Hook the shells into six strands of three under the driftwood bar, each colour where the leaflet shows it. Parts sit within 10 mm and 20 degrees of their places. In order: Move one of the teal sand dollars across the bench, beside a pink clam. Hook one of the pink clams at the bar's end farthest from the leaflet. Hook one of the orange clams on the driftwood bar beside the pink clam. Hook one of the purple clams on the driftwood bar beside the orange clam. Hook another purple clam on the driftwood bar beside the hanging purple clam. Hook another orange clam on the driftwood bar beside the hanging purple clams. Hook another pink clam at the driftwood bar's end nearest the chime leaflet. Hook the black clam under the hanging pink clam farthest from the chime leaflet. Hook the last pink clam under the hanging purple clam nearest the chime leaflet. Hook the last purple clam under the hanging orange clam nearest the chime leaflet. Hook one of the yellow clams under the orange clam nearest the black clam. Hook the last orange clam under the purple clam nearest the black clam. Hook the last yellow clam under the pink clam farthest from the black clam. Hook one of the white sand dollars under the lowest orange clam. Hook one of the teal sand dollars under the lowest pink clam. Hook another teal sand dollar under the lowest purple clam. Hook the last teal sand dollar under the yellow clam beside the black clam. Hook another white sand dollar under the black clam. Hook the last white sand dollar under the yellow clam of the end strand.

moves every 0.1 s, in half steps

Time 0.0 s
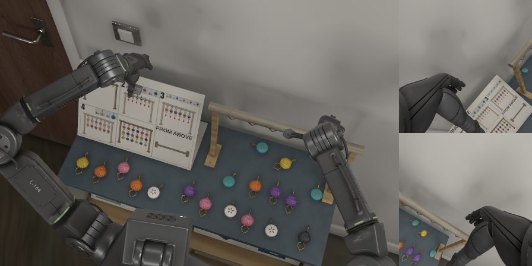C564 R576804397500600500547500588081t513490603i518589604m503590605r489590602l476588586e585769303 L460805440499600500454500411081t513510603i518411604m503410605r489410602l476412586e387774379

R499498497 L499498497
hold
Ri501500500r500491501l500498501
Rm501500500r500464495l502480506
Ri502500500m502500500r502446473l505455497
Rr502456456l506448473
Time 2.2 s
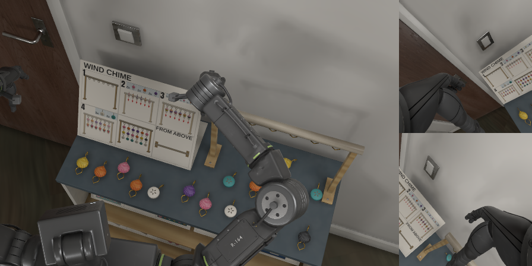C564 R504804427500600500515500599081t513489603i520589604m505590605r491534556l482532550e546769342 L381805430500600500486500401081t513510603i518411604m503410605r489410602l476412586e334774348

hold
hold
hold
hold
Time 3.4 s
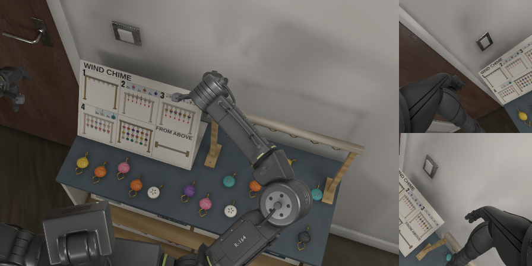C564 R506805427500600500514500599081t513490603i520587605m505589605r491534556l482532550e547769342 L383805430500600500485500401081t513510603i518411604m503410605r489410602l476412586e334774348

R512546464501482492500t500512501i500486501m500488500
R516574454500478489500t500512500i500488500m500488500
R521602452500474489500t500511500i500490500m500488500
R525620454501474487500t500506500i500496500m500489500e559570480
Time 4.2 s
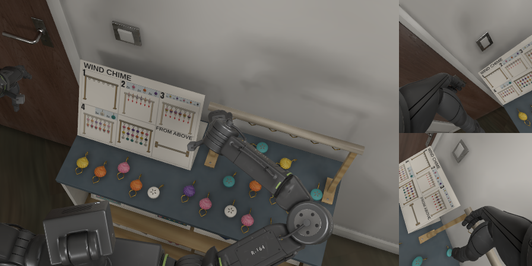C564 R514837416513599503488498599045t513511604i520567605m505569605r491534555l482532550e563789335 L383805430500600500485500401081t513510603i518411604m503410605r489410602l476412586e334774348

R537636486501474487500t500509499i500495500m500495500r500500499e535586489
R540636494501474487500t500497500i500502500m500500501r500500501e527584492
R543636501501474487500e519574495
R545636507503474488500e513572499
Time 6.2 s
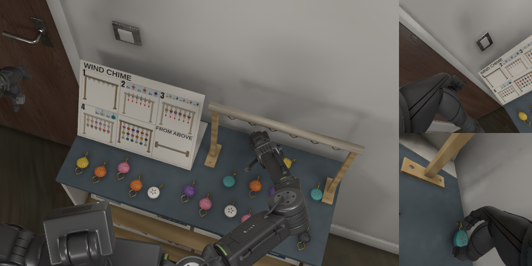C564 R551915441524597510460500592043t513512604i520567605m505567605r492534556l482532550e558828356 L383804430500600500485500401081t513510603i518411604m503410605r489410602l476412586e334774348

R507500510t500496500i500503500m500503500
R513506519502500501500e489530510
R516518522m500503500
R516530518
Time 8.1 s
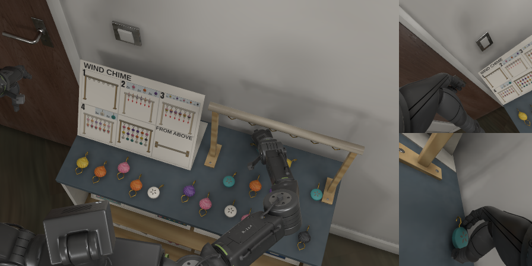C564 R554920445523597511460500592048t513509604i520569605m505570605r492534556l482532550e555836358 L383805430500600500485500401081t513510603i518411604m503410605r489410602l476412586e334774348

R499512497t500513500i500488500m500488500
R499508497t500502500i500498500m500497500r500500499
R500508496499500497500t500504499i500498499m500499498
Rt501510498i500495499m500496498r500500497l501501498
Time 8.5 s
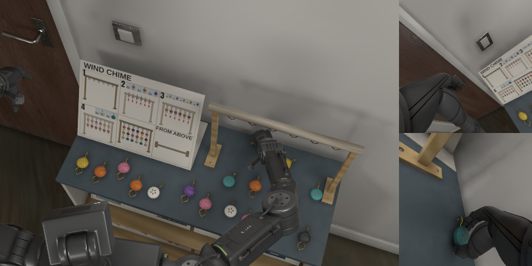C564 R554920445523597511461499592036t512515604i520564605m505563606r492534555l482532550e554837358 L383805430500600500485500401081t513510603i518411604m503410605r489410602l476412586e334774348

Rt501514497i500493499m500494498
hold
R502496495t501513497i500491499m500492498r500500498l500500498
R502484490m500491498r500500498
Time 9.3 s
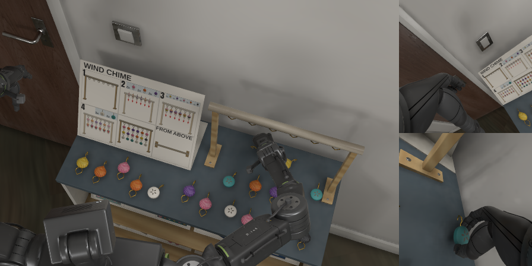C564 R554915438525597508466501594033t513516604i520562605m505562605r492534550l482533545e560830352 L383805431500600500485500401081t513510603i518411604m503410605r489410602l476412586e334774348

R490472364502532501500t501514497i499494499r500500498
R493480357503534499500t501515497i499493498m500493498r500501498
R494488355502534501500t501516496i499491498m499491497l500501499
R494496355500532500500t501516497
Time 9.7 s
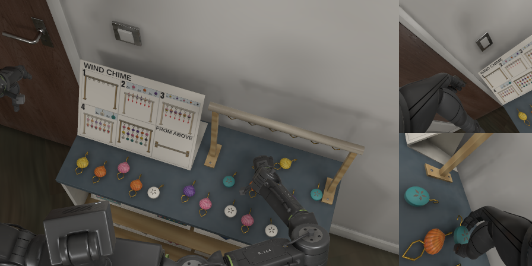C564 R553912415526596504484500599033t513517604i520562605m505562605r492534548l482535543e570830331 L383804430500600500485500401081t513510603i518411604m503410605r489410602l476412586e334774348

R492506359500532500500r500501499
R493516368500532500500
R494526395500530500500
R494534423500526500500
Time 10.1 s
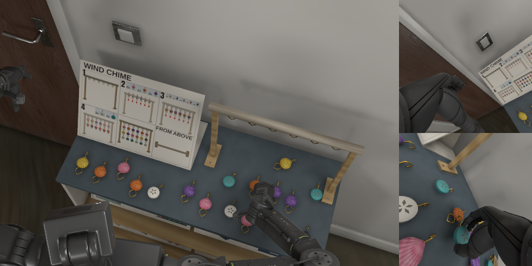C564 R552914393526596500502499600033t513517605i520562605m505562605r492535547l482535543e572829316 L383804430500600500485500401081t513510603i518411604m503410605r489410602l476412586e334774349

R496536455
R497534477497508501500t501514497i499493499m501493499r499501499
R500522491t501512498i499494499m501494499
hold
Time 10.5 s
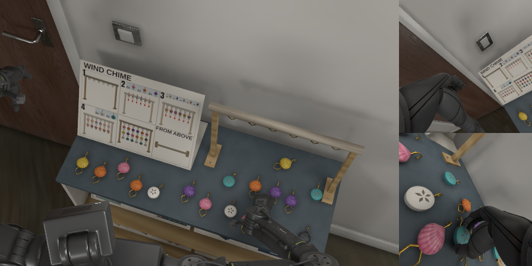C564 R552920388526597498509500600033t513516605i520562605m505562606r491536547l482535543e572831316 L383805430499600500485500401081t513510603i518411604m503410605r489410602l476412586e334774349

hold
R499500497
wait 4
R500500500
hold
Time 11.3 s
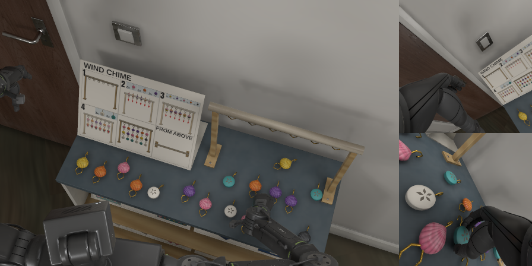C564 R552920388526597497509500600033t513516605i520562605m506562606r491536547l482535543e572831316 L383805430500600500485500401081t513510603i518411604m503410605r489410602l476412586e334774349

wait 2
Rt500506499i500497500m500497499
Rt500501500i500501500m500500501
Rt500499500m500501500
Rt500499500i500502500m500502500
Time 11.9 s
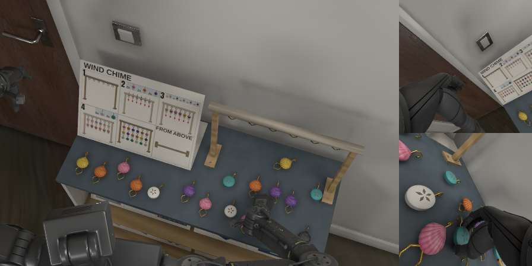C564 R552920388526597497509500600036t512514605i520563605m506563606r491536547l482535543e572831316 L383805430500600500485500401081t513510603i518411604m503410605r489410602l476412586e334774349

Rt500498500i500503500m500503499
Rt500498500i500504500m500503500
Rt500497500i500505500m500503500
Ri500505500
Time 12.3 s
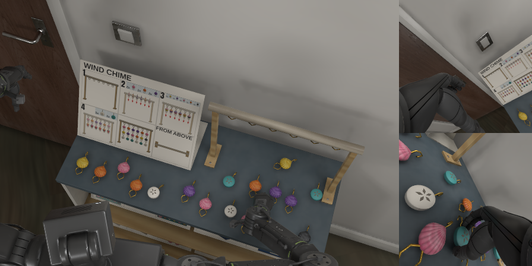C564 R552920388526597497509500600042t512512605i520566605m506566606r491536547l482535543e572831316 L383805430499600500485500401081t513510603i518411604m503410605r489410602l476412586e334774349

Ri500504500
Ri500503500m500501500
R498492499
R498474499
R502468510501494503500i500499500r500500501l500500501
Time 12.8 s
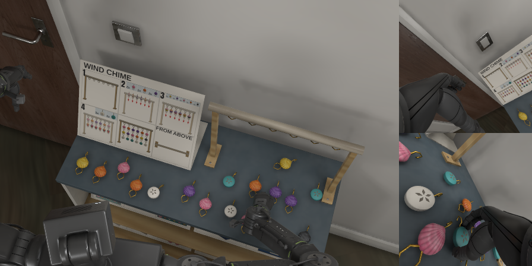C564 R552919388526597497509500600045t512511605i520569605m506567606r491536547l482535543e572830316 L383805430499600500485500401081t513510603i518411604m503410605r489410602l476412586e334774349

R506478527502484505500i500498500r501497503l500500503
R500484535502472510500r500498505l500499503
R484484532501462513500t500501500r500499503l501498505
R470480509501456518500r500500502
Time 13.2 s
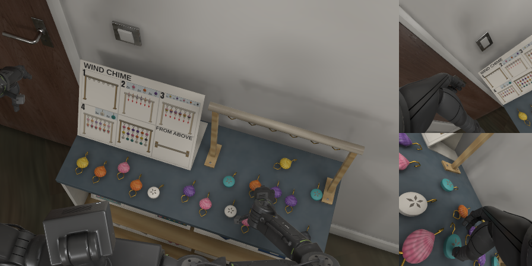C564 R552916393522598500496500600044t512511605i520568605m506567606r491534551l482534546e573829315 L383805430500600500485500401081t513510603i518411604m503410605r489410602l476412586e334774349

R459484473500454520500r500501503l500500502
R455492443497454521500l500500501
R456500426495454522500r500500503l500500501
R460500432493456521500
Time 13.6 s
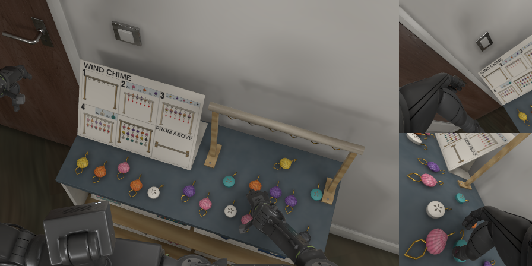C564 R544914387510599503470500595044t512511605i520568605m506568606r492535554l482533549e573826309 L383805430500600500485500401081t513510603i518411604m503410605r489410602l476412586e334774349

R467496451493462521500
R475492472495472515500r500500501
R484492486498484510500l501500501
R492496494498492505500
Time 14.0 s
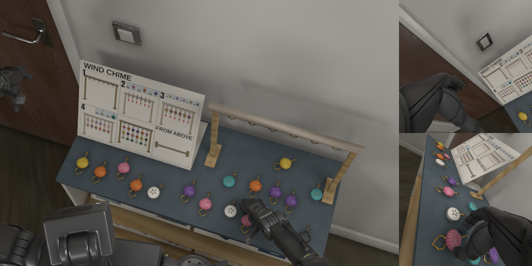C564 R540914380501600501453500588044t512511605i520568605m506568606r492534555l482533550e573824306 L383805430499600500485500401081t513510603i518411604m503410605r489410602l476412586e334774349

hold
R499498497
R499498497
hold
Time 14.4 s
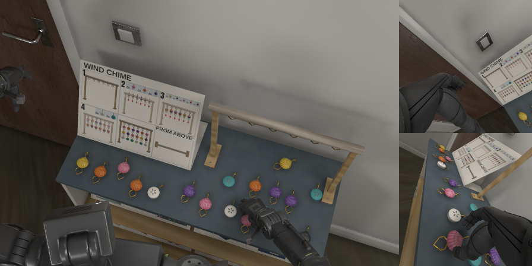C564 R540913380500600500452500588044t512511605i520568605m506568606r492534556l482533550e573824306 L383805430499600500485500401081t513510603i518411604m503410605r489410602l476412586e334774349

R499500497t500497500i500502501m500503500
R499510497i500503501
R497520497t500497500i500503500
R497530497
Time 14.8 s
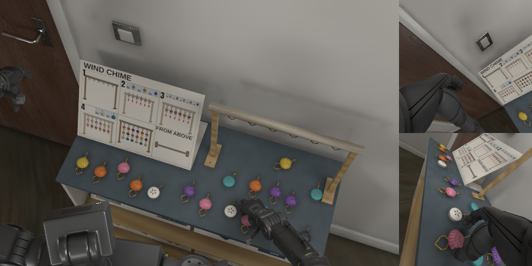C564 R540915380500600500452500588049t512509605i520570606m506570606r492534556l482533550e573824307 L383805430500600500485500401081t513510603i518411604m503410605r489410602l476412586e334774349

R498534495
R500526496
hold
hold
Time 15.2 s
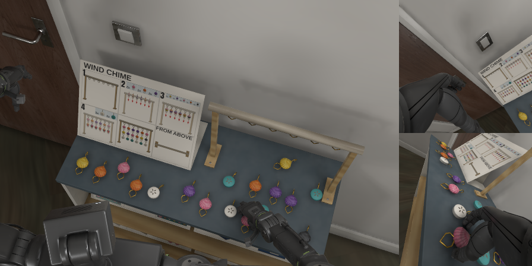C564 R540919380500600500452500588050t512508605i520571605m506570606r492534556l482533550e573826309 L383805430499600500485500401081t513510603i518411604m503410605r489410602l476412586e334774349

hold
hold
R500506500t500505500i500494500m500494500
R499512502t500511500i500489500m500488500
Rt500511500i500488500m500487500
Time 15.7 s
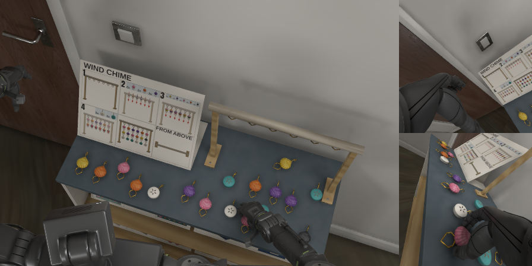C564 R539921380500600500452500588036t512514605i520563605m506563606r492534556l482533550e573826310 L383805430500600500485500401081t513510603i518411604m503410605r489410602l476412586e334774349

R500506500t500510500i500490500m500494500
Rt500501499i500499500m499498499
Rt501507498i500498499m499496498r500500499l500500499
Rt502513497i499496499m499493498r500500497l500500498
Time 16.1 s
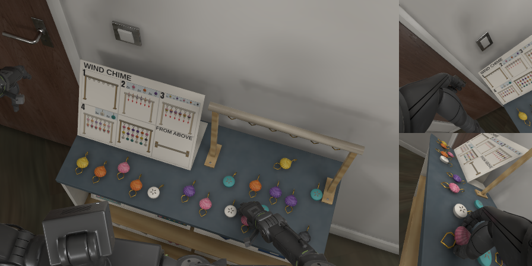C564 R539921380500600500452500588034t512515604i520562605m505562605r492534555l482533550e573827310 L383805430500600500485500401081t513510603i518411604m503410605r489410602l476412586e334774349

R502502496t502516497i499493499m500492498
R501490498i499493499l500500498
R503476499503500499500t501515497i499492498m500491498r500500498l501500498
R508462508511496496500i499492498r500500498
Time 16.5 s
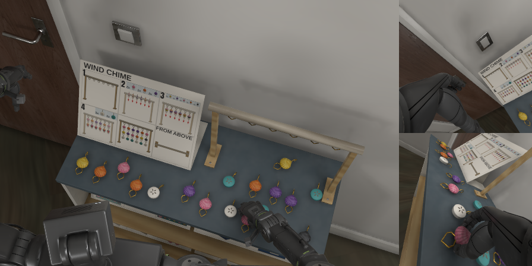C564 R540919380500600501452499588033t513516604i520561605m505561605r492534552l482533547e573826309 L383805431499600500485500401081t513510603i518411604m503410605r489410602l476412586e334774349

R514454517521494492500t501513498i499493499m500492498r500500498l500500498
R529448524531494490500t500511498i499495499m500494498r500500498l500500498
R544442524539494486500r500500498
R548444519539494486500r500500498l500500498
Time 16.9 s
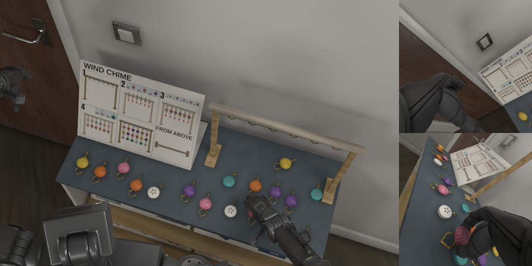C564 R544911384505599515449489585033t512515604i520561605m506561605r492534550l482533545e573823304 L383805430500600500485500401081t513510603i518411604m503410605r489410602l476412586e334774349

R546450514535496489500t501513498i500494499m500493498r500501498
R546452509531496490500t501515497i500493499m500492498l500501499e497472477 Le502498501
R551448507533496489500t501511498i500495499m500494498r500501499l500501499e496468479
R558442508539496486500r500501499e494464480
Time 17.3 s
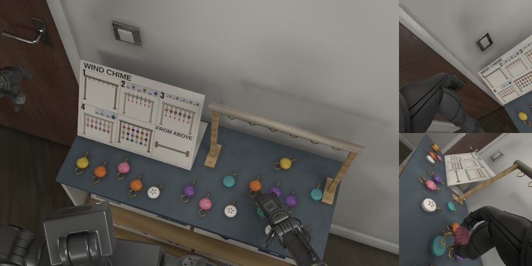C564 R553902387511592537445475580033t512515604i520561605m506561605r492535548l482534543e573819299 L383805430499600500485500401081t513510603i518411604m503410605r489410602l476412586e334774349

R564436509544498484500l500501499
R567434506546498485500t501513498i499495499
R566434503548500486500t501515497i499494499m499493498r499501499
R565434500548500486500t501516497i499493499m499492498
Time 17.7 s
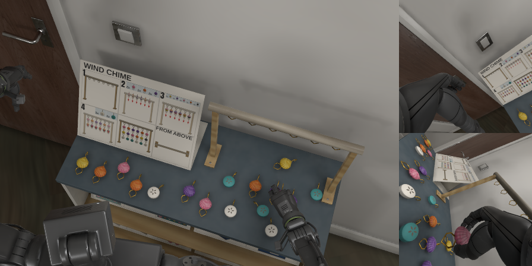C564 R564891389517579559442459571033t512516604i520561605m505561605r491536547l482535543e572814295 L383805430499600500485500401081t513510603i518411604m503410605r489410602l476412586e334774349

R565432500548500486500
R565432500548500486500
R563432501546502485500
R562430503548502486500
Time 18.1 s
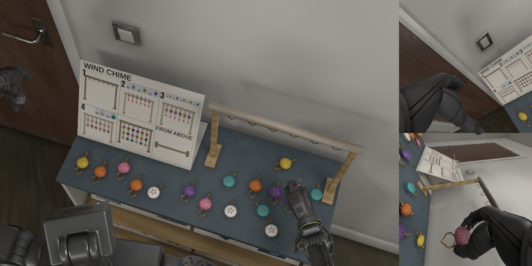C564 R575879390523559578439447558033t512516604i520561605m505561605r491536547l482535543e571812292 L383805430499600500485500401081t513510603i518411604m503410605r489410602l476412586e334774349

R560430507548504486500
R559430511548504486500
R557432519547504488500
R556432527547504488500
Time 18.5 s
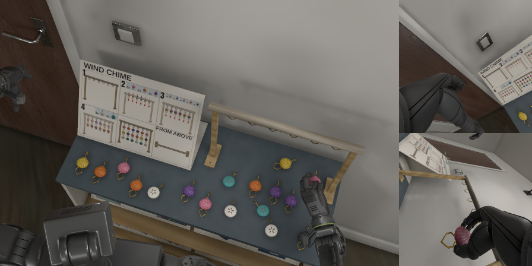C564 R585867393527535590435438544033t512516604i520561605m505561605r491536547l482535543e571814293 L383805430500600500485500401081t513510603i518411604m503410605r489410602l476412586e334774349

R553438534547504488500
R546444540547504488500
R538454538544504489500
R529466533539504491500
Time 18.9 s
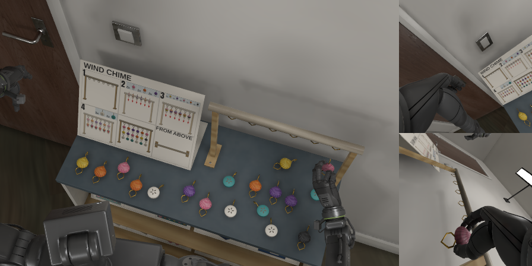C564 R593857400530509595432432528033t512516604i520561605m505561605r491536547l482535543e573819300 L383805430499600500485500401081t513510603i518411604m503410605r489410602l476412586e334774349

R517478521527502492500
R507488510515502496500
Rt500511498i499495499m500494499
hold
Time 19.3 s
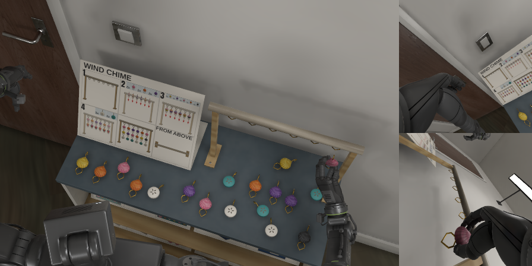C564 R595855402531500595430432522033t512516604i520561605m505561606r491536547l482535543e573823304 L383805430499600500485500401081t513510603i518411604m503410605r489410602l476412586e334774349

hold
Rt501511498
R500498504502500501500
R505498518503500503500
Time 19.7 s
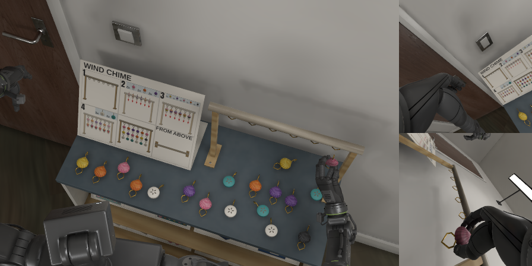C564 R595855402531499595431431522033t512515604i520561605m505561606r491536547l482535543e573823304 L383805430499600500485500401081t513510603i518411604m503410605r489410602l476412586e334774349

R508498526505500504500
R508500527
R507500523
R504502517
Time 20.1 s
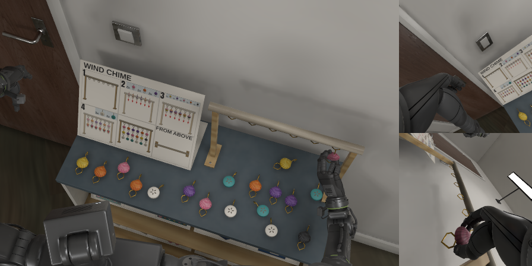C564 R597855407531498595432430521033t512515604i520561605m505561606r491536547l482535543e573826308 L383805430499600500485500401081t513510603i518411604m503410605r489410602l476412586e334774349

R504504511500500500500
R501508507
R502510505
R500512504
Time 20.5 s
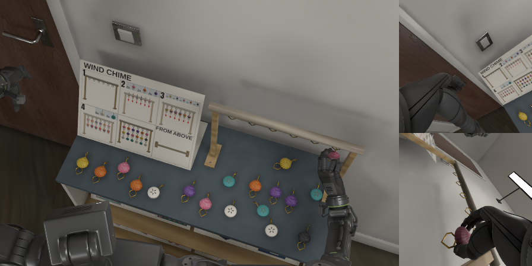C564 R597857409531498595432430521033t512515604i520561605m505561606r491536547l482535543e573827310 L383805430499600500485500401081t513510603i518411604m503410605r489410602l476412586e334774349

R499510502
hold
hold
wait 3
R496498498
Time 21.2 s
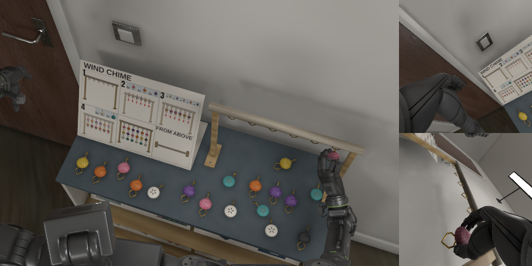C564 R597858409531498595432430521033t512515604i520561605m505561606r491536547l482535543e573828311 L383805430499600500485500401081t513510603i518411604m503410605r489410602l476412586e334774349

hold
hold
hold
Rt501509499i499496499m500495498
Rt500503500i500498500m500498500
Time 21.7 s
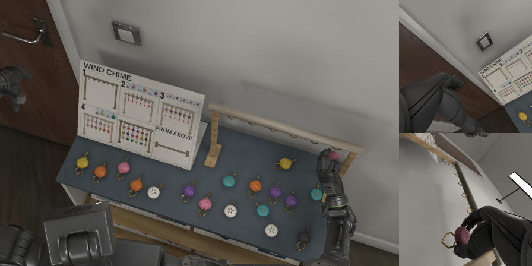C564 R597858409531498595432430521033t512515604i519561605m505561606r491536547l482535543e573828311 L383805430499600500485500401081t513510603i518411604m503410605r489410602l476412586e334774349

R499500497t500499500i500501500m500501500
Rt500499500m500502500
Rt500499500i500502500m500502500
R497498497t500498500i500503500m500503500
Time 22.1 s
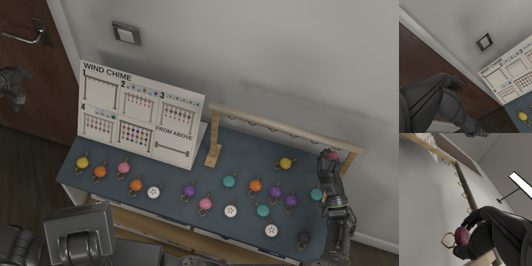C564 R597858409531498595432430521037t512513605i520563605m505563606r491536547l482535543e573828311 L383805430499600500485500401081t513510603i518411604m503410605r489410602l476412586e334774349

R492496483t500496500i500504500m500504500
R488498468498498499500
R489506465493492495500t500499500i500503500m500503500r500500501l500500501
R491518472486482492500m500501500r500498505l501498504
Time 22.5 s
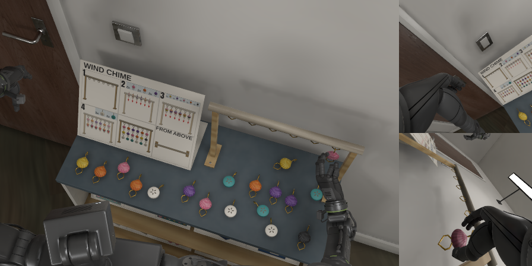C564 R596859405529500596430431521044t512510605i520567605m505567606r491536547l481535543e573827308 L383805430499600500485500401081t513510603i518411604m503410605r489410602l476412586e334774349

R488536484479474488500t501501500i500501500r500499504l500499503
R480552496473468486500r501497504l501498505
R471562502467466485500r500499504
R466564507465466485500t500501500r500499504l501499503
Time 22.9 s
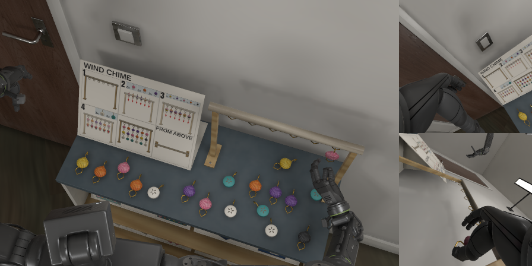C564 R592868404512513598422440518044t513511605i520567605m505567606r492533553l482533548e573828310 L383805430499600500485500401081t513510603i518411604m503410605r489410602l476412586e334774349

R461560509463470486500
R459558513460472487500l500500501
R455556513457474488500
R454554515455476489500
